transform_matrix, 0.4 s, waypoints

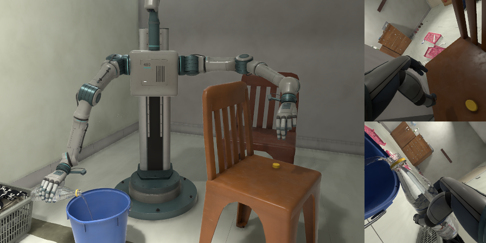R 513 -457 289, 47 -27 -84, 87 -4 50, 40, tips 17 11 123, 21 72 124, 4 59 125, -12 65 120, -27 69 108. L 600 531 604, 13 9 -99, -82 56 -6, 62, tips 15 -9 122, 24 -86 123, 6 -86 123, -8 -32 78, -18 -32 70. Camera 1704 4 960, -96 9 -26, 9 100 2
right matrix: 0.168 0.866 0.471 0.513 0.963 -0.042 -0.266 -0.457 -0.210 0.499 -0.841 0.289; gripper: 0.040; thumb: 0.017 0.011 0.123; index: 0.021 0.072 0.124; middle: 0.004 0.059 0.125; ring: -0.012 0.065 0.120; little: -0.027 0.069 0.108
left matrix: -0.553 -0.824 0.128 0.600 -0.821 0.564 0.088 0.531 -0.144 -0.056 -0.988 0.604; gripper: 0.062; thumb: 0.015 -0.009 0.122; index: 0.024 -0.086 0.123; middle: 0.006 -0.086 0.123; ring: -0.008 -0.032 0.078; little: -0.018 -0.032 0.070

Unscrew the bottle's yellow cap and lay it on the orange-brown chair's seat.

right matrix: 0.164 0.872 0.461 0.513 0.933 0.015 -0.360 -0.459 -0.321 0.489 -0.811 0.294; gripper: 0.022; thumb: 0.016 0.021 0.121; index: 0.021 0.055 0.121; middle: 0.004 0.050 0.121; ring: -0.012 0.063 0.119; little: -0.028 0.070 0.108
left matrix: -0.723 -0.644 0.250 0.636 -0.633 0.763 0.132 0.488 -0.276 -0.062 -0.959 0.689; thumb: 0.015 -0.008 0.122; index: 0.024 -0.085 0.123; ring: -0.008 -0.031 0.078
